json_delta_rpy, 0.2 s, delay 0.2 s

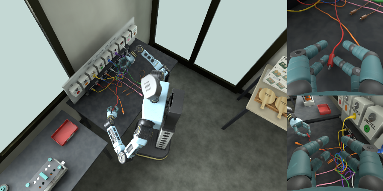R 405 -358 253, 58 70 -42, 77 -64 0, 22, tips 19 -19 131, 19 19 131, -19 19 131, -19 -19 131. L 405 -24 43, 14 -83 -53, -99 -17 0, 29, tips 19 22 131, 19 -23 131, -19 -20 133, -19 3 127. Base. Camera 24 626 1731, 8 -45 -89, -98 -22 3

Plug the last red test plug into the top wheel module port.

{"left": {"position": {"x": -2.8, "y": 1.7, "z": -4.0}, "rotation": {"roll": -4.6, "pitch": 0.0, "yaw": -5.6}}}
